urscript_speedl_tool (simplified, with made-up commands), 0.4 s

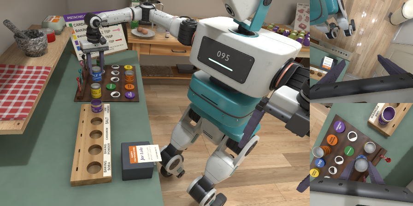R -251 560 946, 0 100 -1, -84 -1 -55, 49. L 304 353 273, 0 100 0, 64 0 -76, 128. Base. Camera 684, 7 62 78, 99 -11 0

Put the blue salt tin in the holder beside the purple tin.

right: speedl(in_tool([0.180, 0.073, -0.078, 0.01, 0.00, -0.05]), a=5)
right: rq_move(177)
left: speedl(in_tool([0.000, 0.000, 0.000, 0.00, 0.00, 0.00]), a=5)
left: rq_move(0)
set_base([0.000, 0.000, 0.000])
